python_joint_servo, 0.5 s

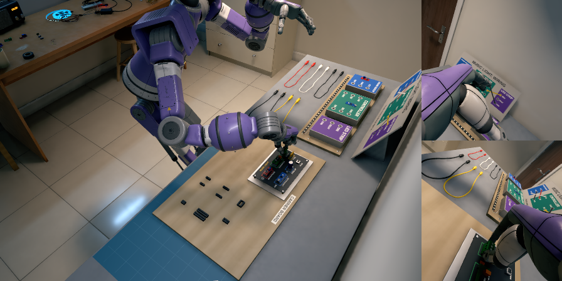R joints 44 50 -12 97 80 -72 -54, 497 -281 52, 15 1 -99, 44 89 7, 5, tips 16 33 123, 15 61 125, 6 45 63, -11 43 56. L joints 73 16 -25 139 28 -102 100, 473 4 364, 34 -81 -48, -92 -38 0, 96, tips 15 12 123, 21 -106 124, 4 -106 125, -13 -107 122. Torso joints 434. Base. Camera 477 -1101 864, -21 69 -70, 96 26 -4
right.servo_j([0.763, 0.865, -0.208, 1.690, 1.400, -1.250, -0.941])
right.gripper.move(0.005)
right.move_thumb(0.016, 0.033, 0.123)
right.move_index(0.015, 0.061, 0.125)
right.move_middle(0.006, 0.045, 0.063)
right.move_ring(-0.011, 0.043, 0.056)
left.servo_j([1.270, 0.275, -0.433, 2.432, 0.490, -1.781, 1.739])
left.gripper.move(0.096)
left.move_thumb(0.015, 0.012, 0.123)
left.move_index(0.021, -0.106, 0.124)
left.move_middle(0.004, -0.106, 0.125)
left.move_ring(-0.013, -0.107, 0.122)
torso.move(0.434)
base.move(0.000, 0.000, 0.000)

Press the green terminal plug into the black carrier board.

right.servo_j([0.765, 0.856, -0.221, 1.670, 1.390, -1.250, -0.950])
right.gripper.move(0.000)
right.move_thumb(0.020, 0.067, 0.108)
right.move_index(0.023, 0.025, 0.106)
right.move_middle(0.006, 0.044, 0.063)
left.servo_j([1.276, 0.272, -0.435, 2.425, 0.489, -1.781, 1.738])
torso.move(0.433)
